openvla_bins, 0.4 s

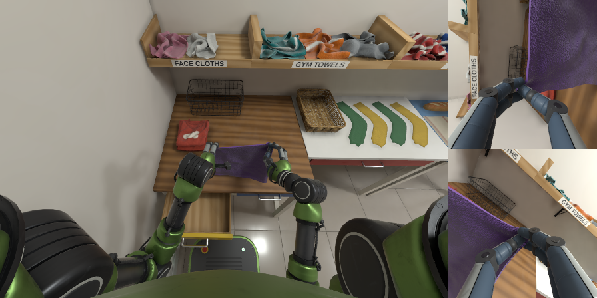R 193 -6 688, -3 -73 68, 72 -49 -49, 0, tips 0 -3 144, 12 1 146, -12 5 147. L -40 -4 684, 16 -54 83, -1 84 55, 0, tips 0 1 144, 12 -5 148, -12 -4 145. Base. Head 0 57. Camera 1639, 0 -54 -84

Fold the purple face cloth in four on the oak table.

128 141 150 108 124 126 0 128 128 128 128 128 128 128 128 128 129 138 152 116 128 128 0 128 128 128 128 128 128 128 128 128 128 128 128 128 128
